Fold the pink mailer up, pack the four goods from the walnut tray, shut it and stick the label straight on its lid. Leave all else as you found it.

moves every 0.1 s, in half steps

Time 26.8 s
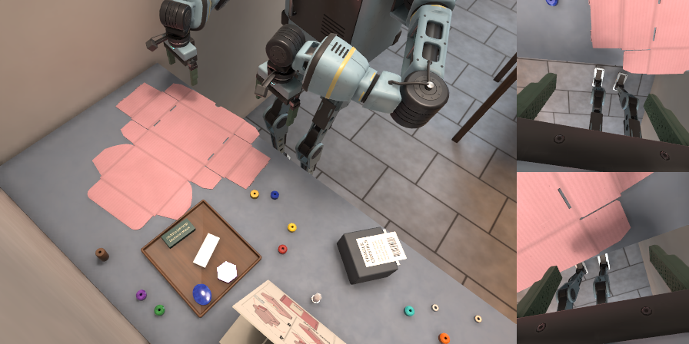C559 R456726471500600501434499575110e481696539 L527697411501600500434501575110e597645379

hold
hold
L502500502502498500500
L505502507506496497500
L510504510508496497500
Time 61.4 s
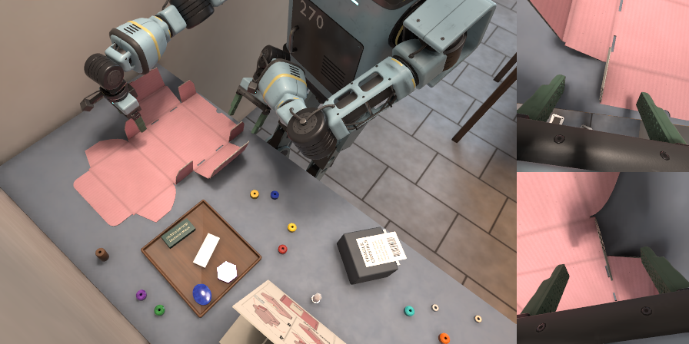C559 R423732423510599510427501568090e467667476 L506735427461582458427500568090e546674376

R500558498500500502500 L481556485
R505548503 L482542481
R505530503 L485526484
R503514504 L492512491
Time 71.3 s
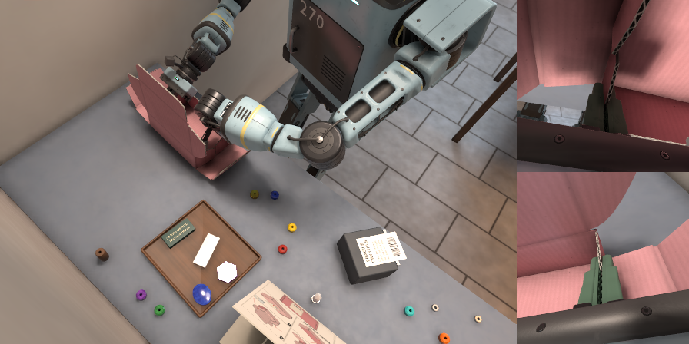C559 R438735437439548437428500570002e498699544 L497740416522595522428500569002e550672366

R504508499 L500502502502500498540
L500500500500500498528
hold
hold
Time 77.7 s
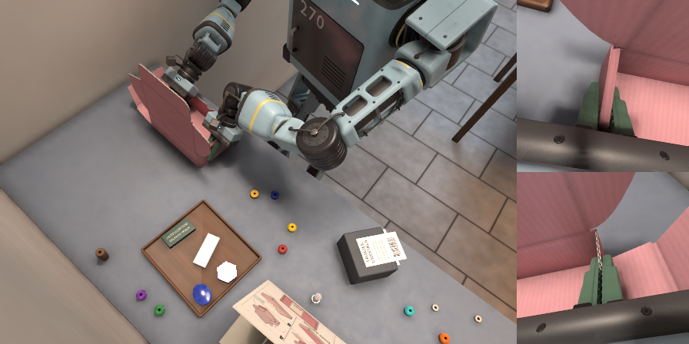C559 R439735437439547436428500569002e499699544 L481741399460582459429500571011e549670365

L499500504
hold
hold
L497508505
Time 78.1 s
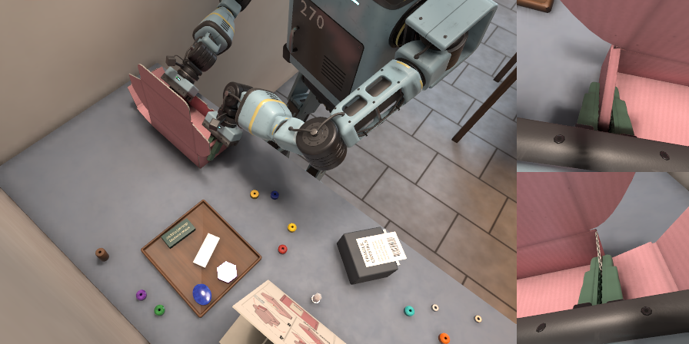C559 R439735437439547436428500569002e499699544 L481741399460582459429500570010e549670366

L497518505e497502507
L499522504
L499530504
L499538504
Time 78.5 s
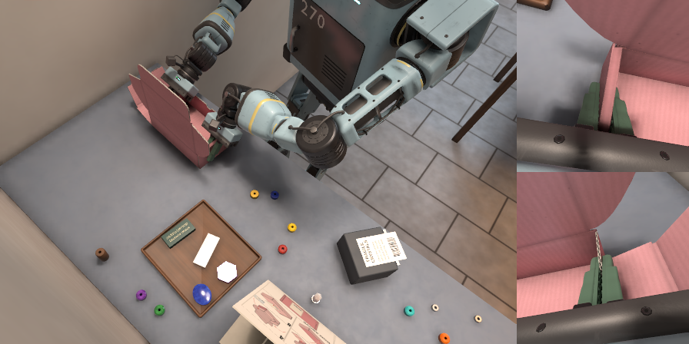C559 R439735438439548437428500569002e499699544 L481742399460582459429500570010e549670367

L499542504
L499538504
L499534504
L498520502
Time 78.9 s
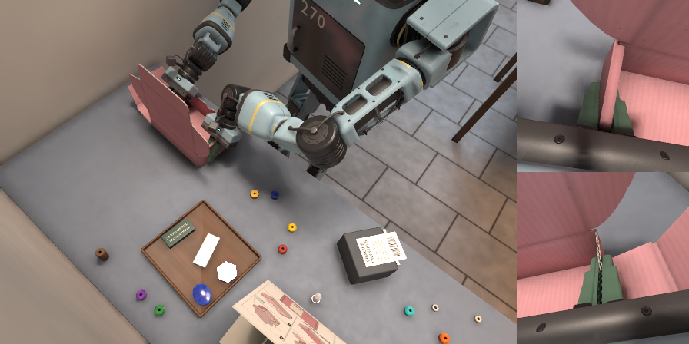C559 R439735438439548437428500569002e499699544 L481744399462583460428501570010e549671367

L496506503
L496502503
hold
hold
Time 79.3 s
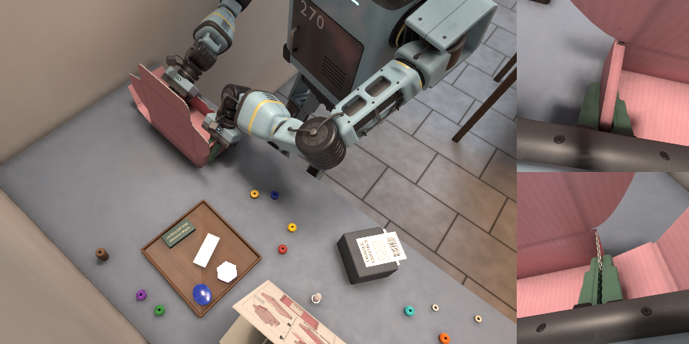C559 R439735438439547437428500569002e499699544 L481743400462584460428501570010e549671366

hold
R504506489 L503504493
R515502479 L513502481
R528502461e517520473 L526502463e522492464
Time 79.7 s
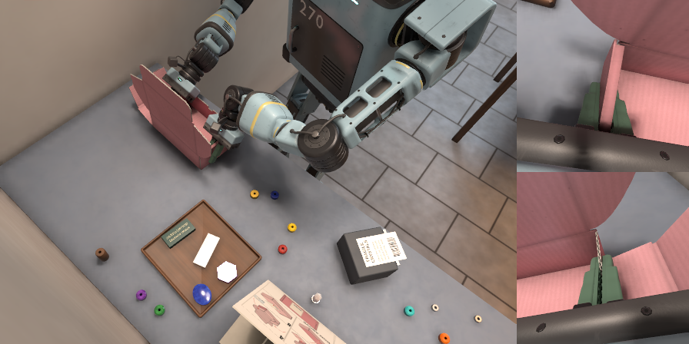C559 R441734435438547436428500569002e500700543 L483743397461583460429500570010e550671364

R538504449 L536504451e528488454
R541504444 L539506444e536490451
R541506444 L539506444e541492454
R541506442 L539506444e543492456
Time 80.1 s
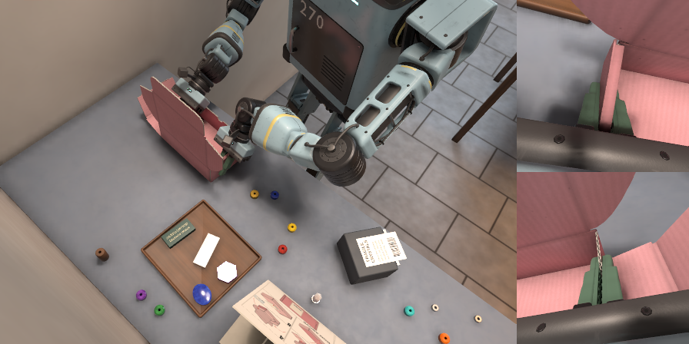C559 R449734424438546436428500570002e504706534 L491743386460583460429500570010e558668354

R542506442 L541506444e545492457
R543506444 L541506446e546492459
R541506446 L537506447e544490462
R533506456 L531506456e536492471
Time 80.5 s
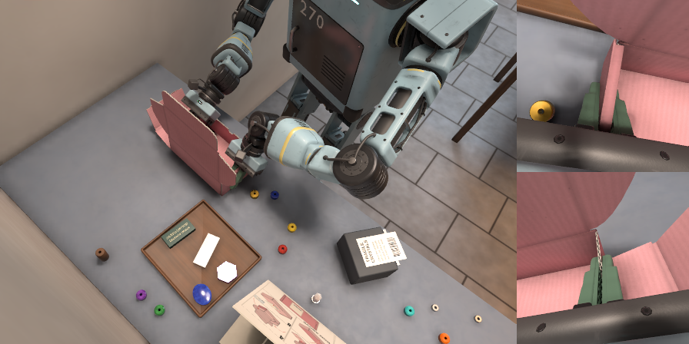C559 R458734413438546437428500570002e509710524 L500743375460583460429500571010e567665345

R524506465 L523506468
R513504479 L511506482
hold
R503504495
hold
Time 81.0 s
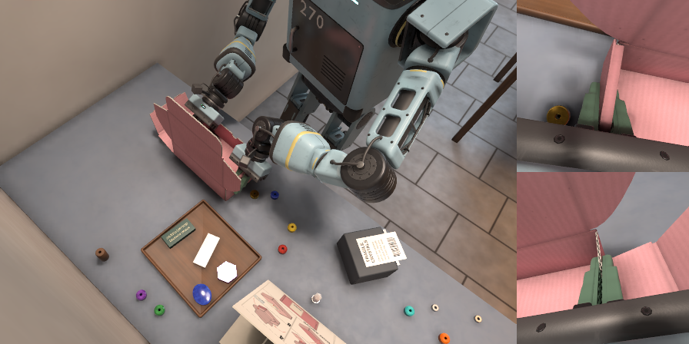C559 R460734410438546436428500570002e511711520 L502743372461583460429500570010e571664342

R503504495498498500540
R503504495498498500540
R502506498498498502538
R500506500
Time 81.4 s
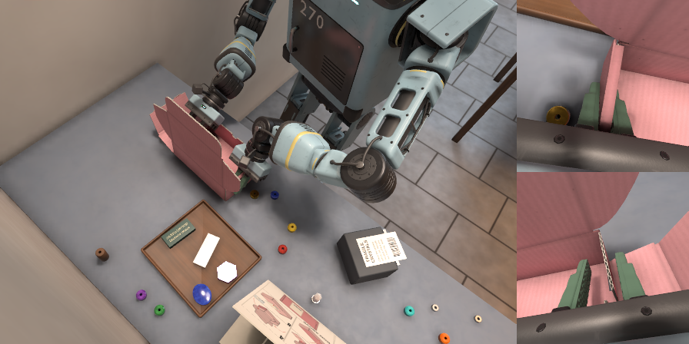C559 R461734410439545435428500569039e511711520 L502743372461583460429500570010e571664342

R500506500500500500500
hold
R500506502 L502504498
R513500514
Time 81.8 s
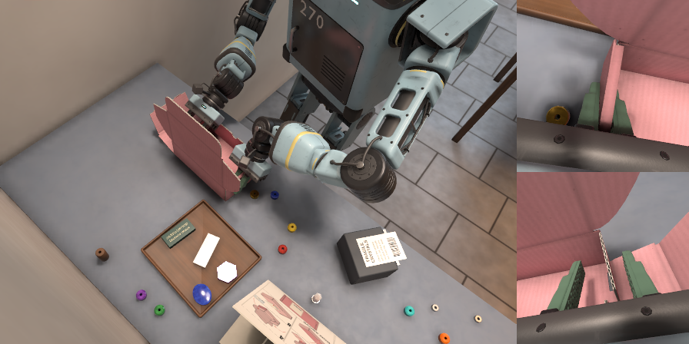C559 R461734410439545435428500569048e511711520 L502743372461583460429500571010e571664342

R528492530
R545476545
R548460554502500500500
R529448560509502492500
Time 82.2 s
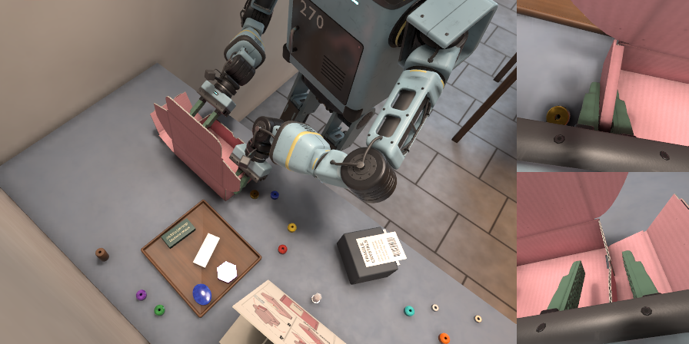C559 R470727421439547436428500569048e516711530 L502743372460583460429500571010e571664342

R502444559516502485500
R470458558521500480500e432470530
R446476560521500480500e420460532
R430486563517500483500
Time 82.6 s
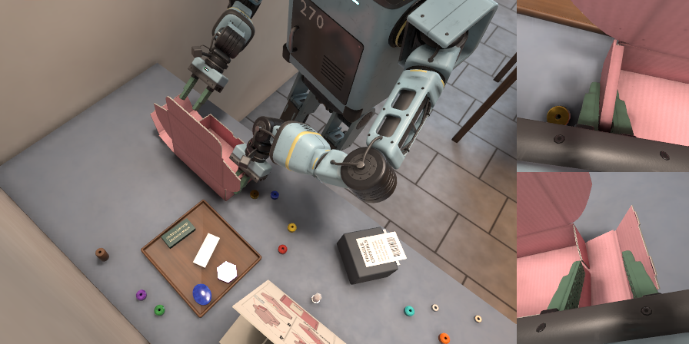C559 R462719434446563444428500570048e504705538 L502743372460583460429500571010e571664342

R426492562514500485500
R423498556516500485500
R422506550519500482500
R427524535521500482500
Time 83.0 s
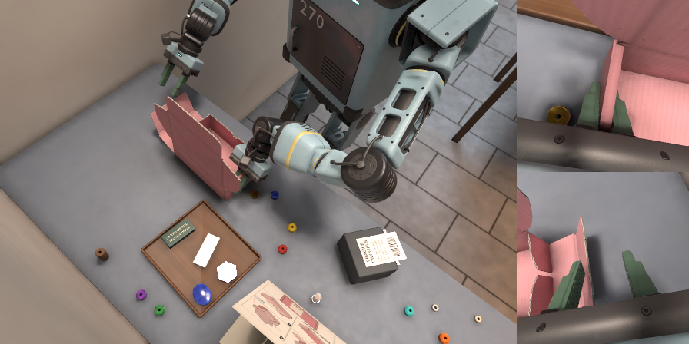C559 R445719446454576453428500570048e491694544 L502743372460583460429500571010e571664342

R438548517519500482500
R462574501512500488500
R484586491
R498580490
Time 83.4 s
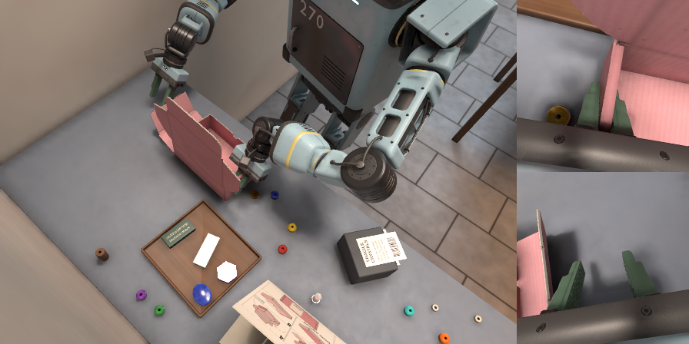C559 R438735446460582459428500569048e488694540 L502743372461583460429500571010e571664342

R508564488
R531538470
R550518452
R547508455
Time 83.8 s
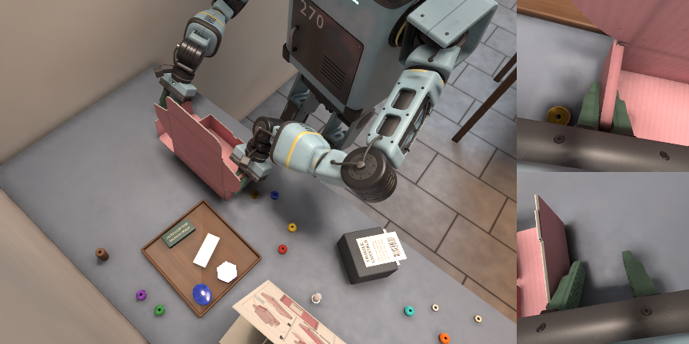C559 R444742440460582458428500569048e493700535 L502743372460583460429500571010e571664342

R531498470500500498500
R524478477490500492500
R524460475483500485500
R531458470480498479500
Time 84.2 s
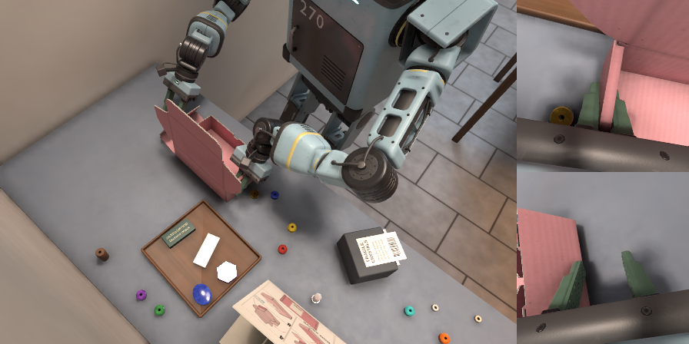C559 R449737435465581453429510570047e494701532 L503743372461583460429501570010e571664342

R536466465478498478500
R535472467478498478500
R531474470477498476500
R528476475477498476500
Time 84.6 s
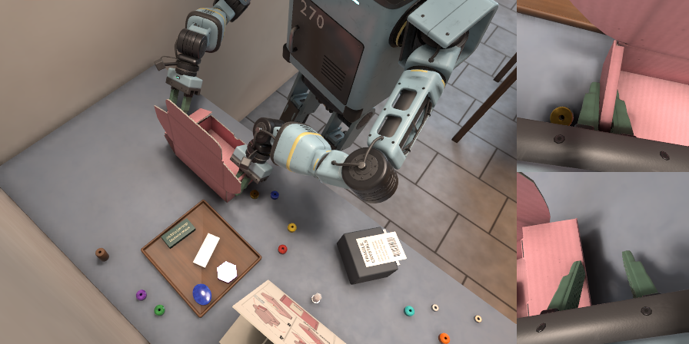C559 R455730429477578442432530567048e494701532 L503743372461583460429501570010e571664342

R524476475480498479500
R526480473483500483500
R529488468485500486500
R534500463490500492500
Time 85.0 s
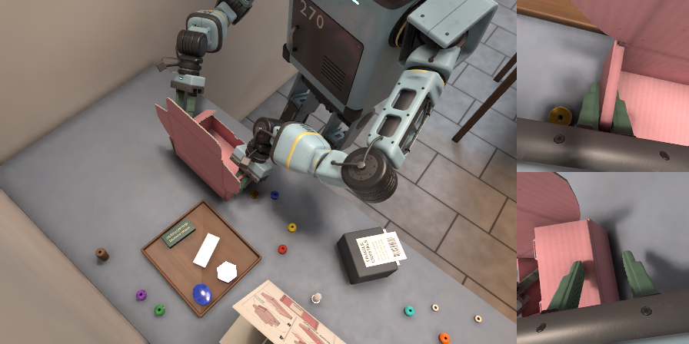C559 R461726424488572432437547561048e496703531 L502743372461583460429500571009e571664342

R533506460495500497500
R531510460502500502500
R526514463510500508500
R517522471520500519500
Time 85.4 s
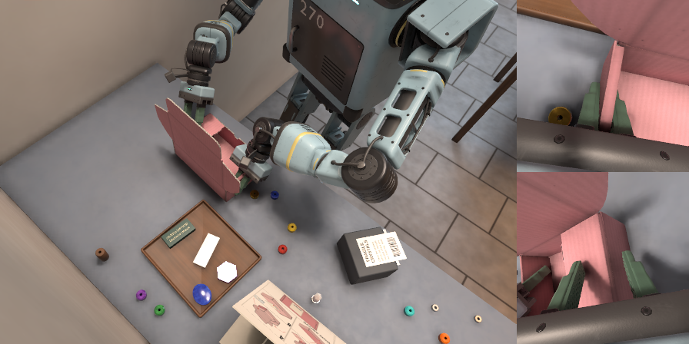C559 R468729415486574434435544563048e499706523 L502743372461583460429500571009e571664342

R507524481527500528500
R496526487532500533500
R488530490532500533500
R484534491527500528500
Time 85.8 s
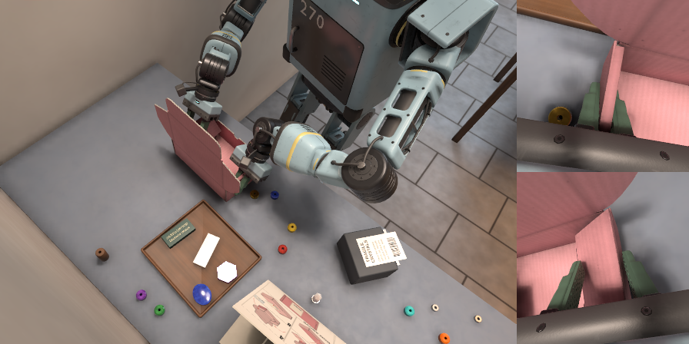C559 R467734411467581451428512569048e499707513 L502743372461583460429500571009e571664342

R481534493522500520500
R478530500515500514500
R480524502
R488516502
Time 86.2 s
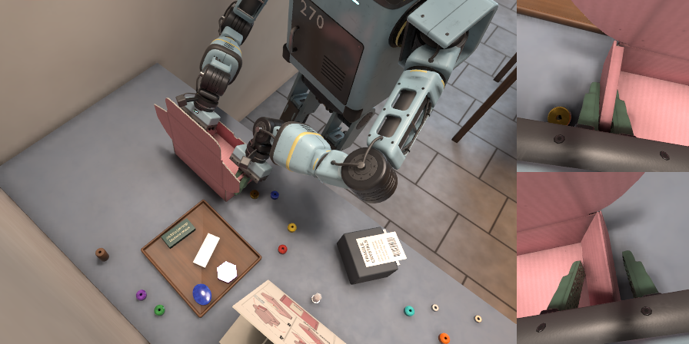C559 R464740411461582458428501569048e498706509 L502743372460583460429500571009e571664342

hold
hold
R498502500502502502500
hold
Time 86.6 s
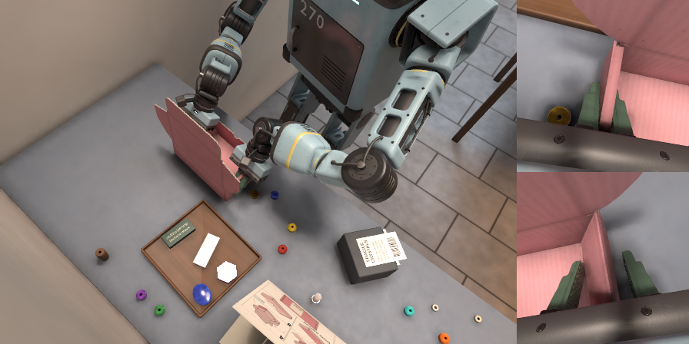C559 R463740411460582459428500569048e498706509 L502743372460583460429500571009e571664342

R498502500500500500500
hold
hold
R497502509500502502461
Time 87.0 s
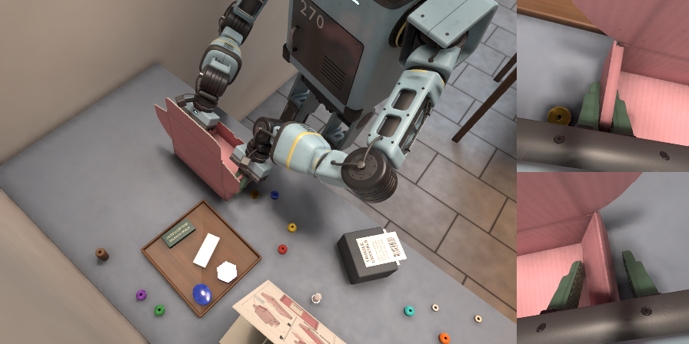C559 R463740411461582458428501569046e498706509 L502743372460583461429500571009e571664342

R496502513
R494502513e492498510
R493500507502502500500
R500500500
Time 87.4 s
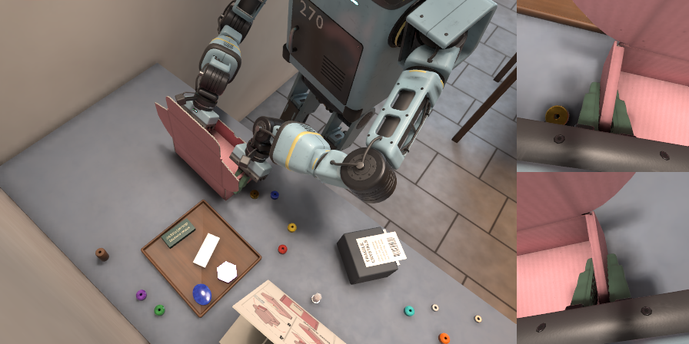C559 R462741413460582459429500570013e497706511 L502743373460583461430500571009e571664342

hold
hold
R500500502500500500497
hold
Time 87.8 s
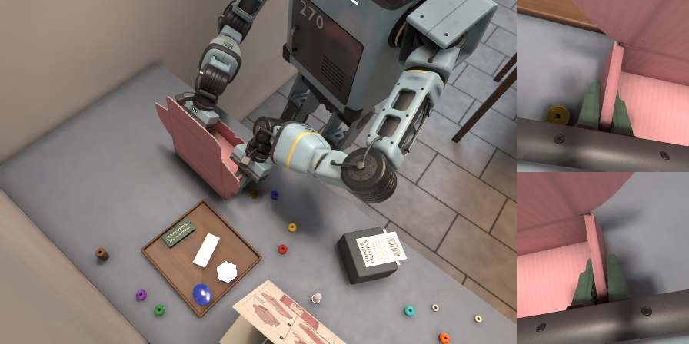C559 R462741413460582459429500571011e497706510 L502743373460583461430500571009e571664342

hold
hold
hold
hold
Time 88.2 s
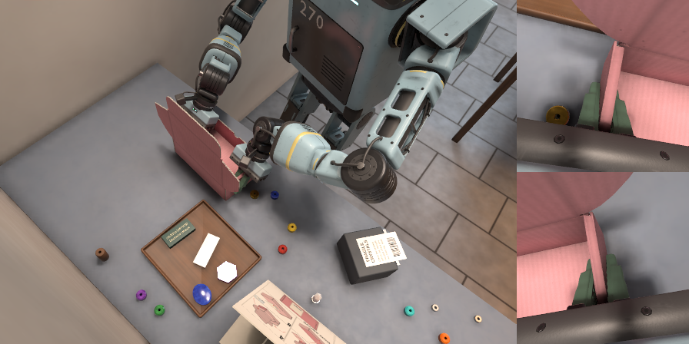C559 R462741413460582459429500571011e497706511 L502743373460583461430500571009e571664342

hold
R502500500
hold
hold
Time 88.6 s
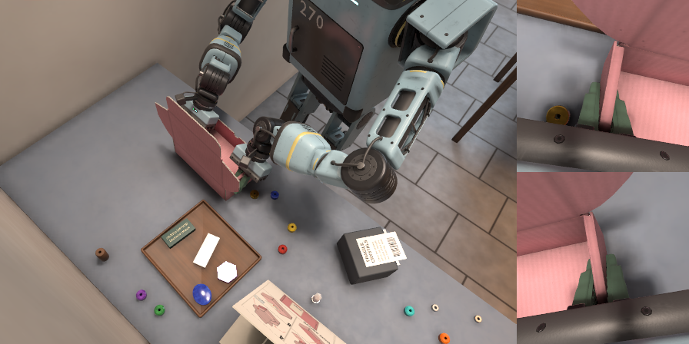C559 R462741413460582459429500571010e497706511 L502743373460583461430500571009e571664342

R502508500
R502516500
R502524500
R502532500 L499504496
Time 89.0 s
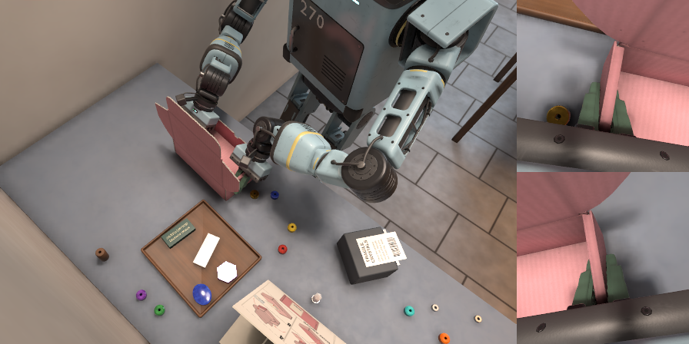C559 R462741413459581459429500571010e498707511 L502743372460583461430500571009e571664342

R502538500
R502542500
R504540499
R502534500
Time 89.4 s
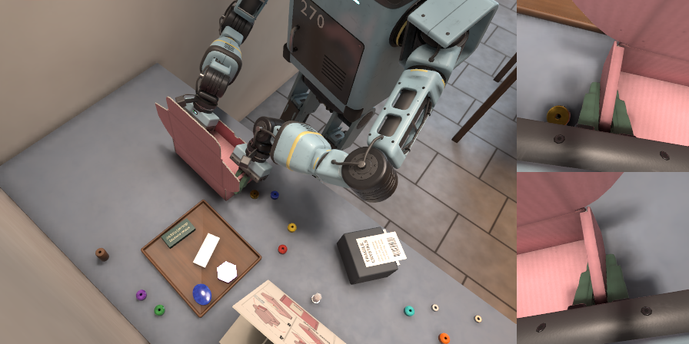C559 R463743413460583461430500571010e498707510 L502743373460583461430500571009e571664342

R502520498
R502508498
R501504496
hold
hold
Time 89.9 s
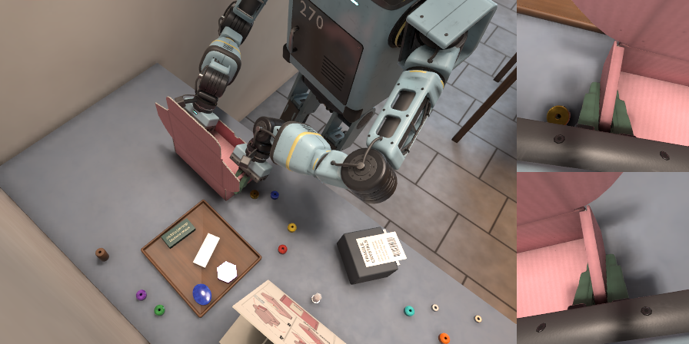C559 R463743413461584461430500571010e498707510 L502743373460583461430500571009e571665342

R500500500500500500500 L500500500500500500500
hold
hold
hold
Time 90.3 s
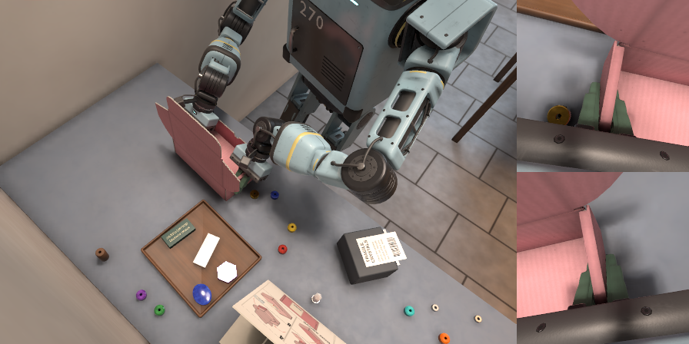C559 R463743413461584462430500571010e498707509 L502743372460583461430500571009e571664342

hold
hold
R500504500500500500540 L500502500500500500540
R500504500500500500540 L500502500500500500540
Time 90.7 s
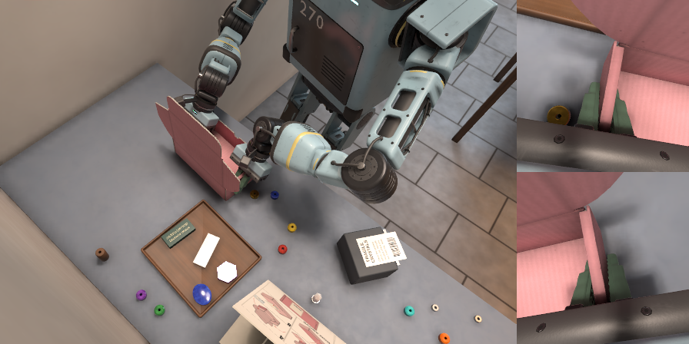C559 R463743413461584462430500571021e498707509 L502743372460583461430500571018e571664342

R500504500498500500540 L500502500500500500540
R500504500498500500527 L500504500500500500540
L500504500500500500540
R500504500 L500502500500500500540
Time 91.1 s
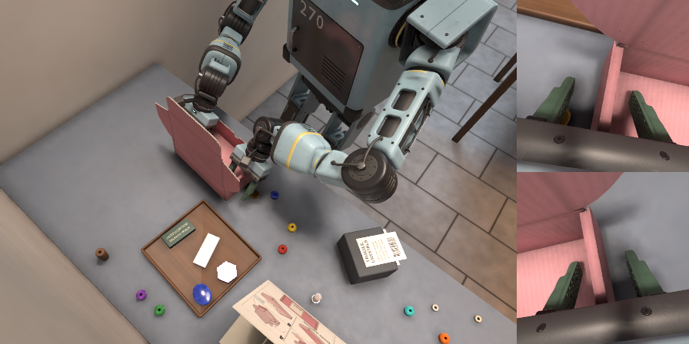C559 R463743413461584462430500571055e498707510 L502743373460583461430500571075e571664342

L500502500500500500535
hold
hold
hold
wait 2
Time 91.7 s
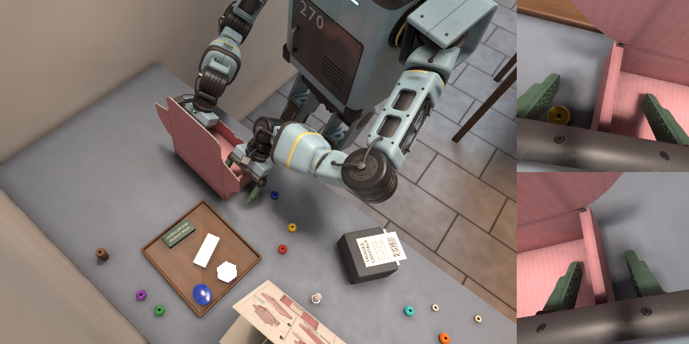C559 R463743413461584462430500571055e498707510 L502743373460583461430500571103e571664342

R502500502 L505492503496500501500
R505496505498498502500 L514476512496500503500
R512488510500500500500 L527450524
R517476513503502495500 L537426536e502474487
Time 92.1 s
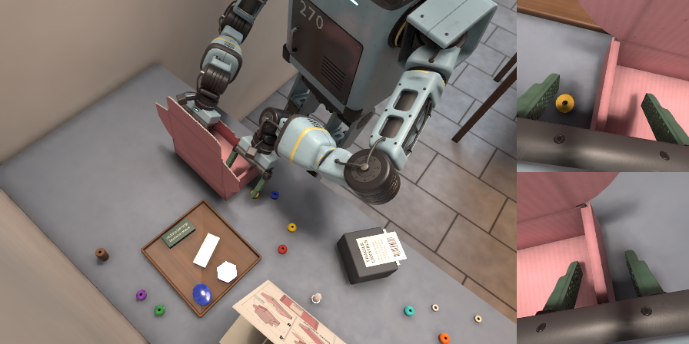C559 R465741415462584462430501571055e498707511 L506735376459582460430500571103e572663341

R520464519507504493500 L537424524501508496500e510458478
R523456526510506490500 L527436493508524488500e535442459
R525456528510506488500 L516458454513540481500e568428447
R527462524510506488500 L510482421514556477500e586420448
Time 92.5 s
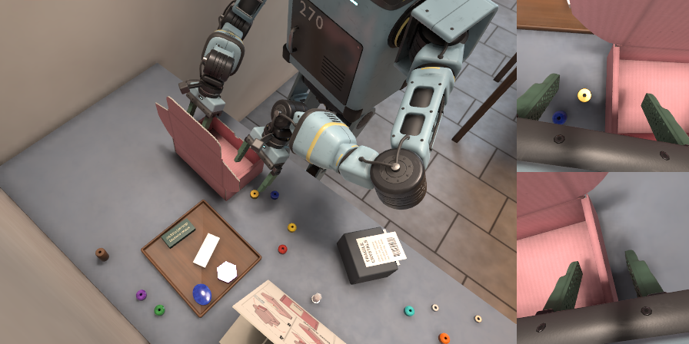C559 R469733420466588468433501574055e497707510 L511723374460587471443501582103e580651333

R522464520508506490500 L506496406511560480500e580420459
R520470519508506490500 L506504408505556483500e561438475
R517470517509504492500 L502504410501554486500e542454486
R520468519507504493500 L498504411498550486500e523464494
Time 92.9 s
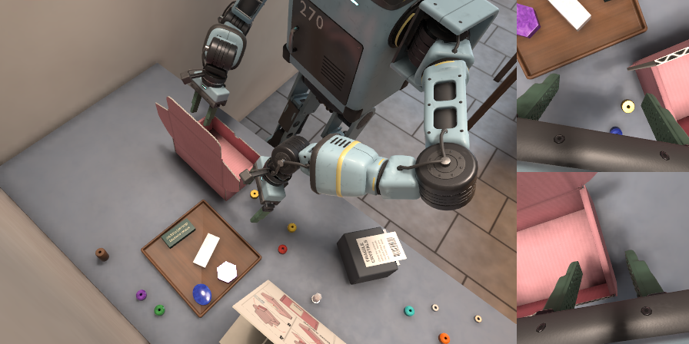C559 R474724424471593475436500577055e496706508 L513723352465593494487501599103e594637327

R522472520506506491500 L496508409495548485500
R524472520508506490500 L488510411497544482500
R526470520508504490500e476488490 L478512412498540480500
R528470519508504490500e434464506 L474514423499536482500
